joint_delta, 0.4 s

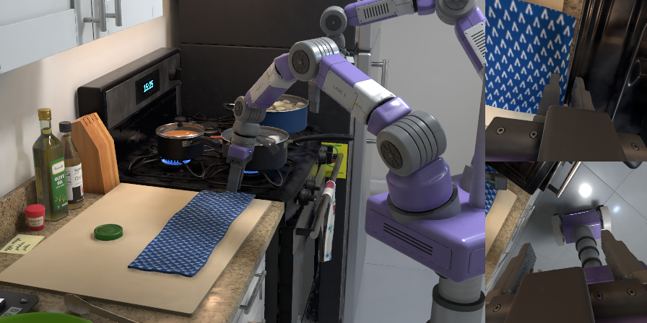R joints -33 39 9 83 -21 74 49, 421 84 273, 0 0 -100, 0 -100 0, 94. L joints -3 58 -21 74 -18 44 46, 576 289 32, 6 19 -98, 66 -74 -10, 20. Torso joints 320. Camera -984 1217 731, 81 -49 -33, -52 -85 0

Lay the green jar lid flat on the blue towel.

R499500500501500500501500 L514439527546515473467500
